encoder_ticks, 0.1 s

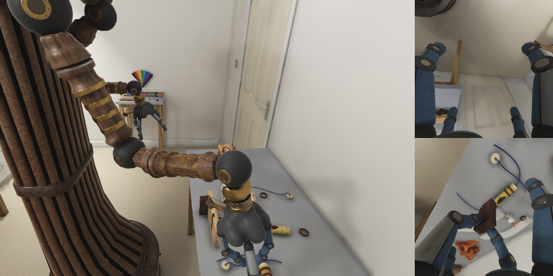R joints -16 18 57 103 -12 -97 -40, 596 -549 207, 23 -14 -96, 97 -8 25, 15, tips 0 -16 178, 115 0 177, 0 18 179, -115 0 177. L joints -8 -51 21 140 2 -76 -32, 240 424 164, 23 26 -94, -87 48 -8, 195, tips 0 110 179, 110 0 179, 0 -110 179, -110 0 179. Torso joints 578. Base. Camera 401 -904 757, 14 88 -45, 99 -13 6
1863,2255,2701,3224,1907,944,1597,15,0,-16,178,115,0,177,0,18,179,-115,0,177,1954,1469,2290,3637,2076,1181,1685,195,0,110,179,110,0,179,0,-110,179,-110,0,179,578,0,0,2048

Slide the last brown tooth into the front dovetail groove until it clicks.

1818,2181,2663,3276,1959,927,1509,0,0,11,160,116,0,177,0,-24,146,-115,0,177,1954,1468,2290,3637,2076,1182,1684,195,0,110,179,110,0,179,0,-110,179,-110,0,179,578,0,0,2048
